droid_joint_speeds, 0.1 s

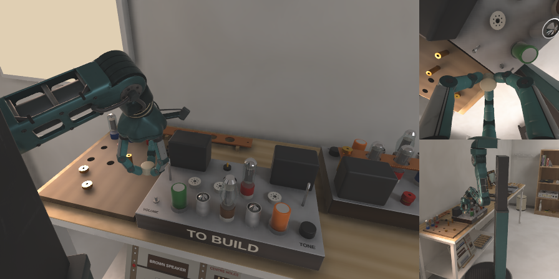R joints 64 -22 126 29 -76 133, 223 -169 140, 1 0 -100, -96 29 -1, 24, tips 0 -22 151, 16 9 151, -18 10 151. Torso joints 835. Base. Camera -251 -203 497, 83 -19 -52, -21 -98 2

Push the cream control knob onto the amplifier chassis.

[0.24, -0.19, 0.00, -0.22, 0.43, 0.28, 0.94, 0.000, 0.000, 0.000, 0.000, 0.000, 0.000, 0.000, 0.000, 0.000, 0.000, 0.000, 0.000, 0.00]
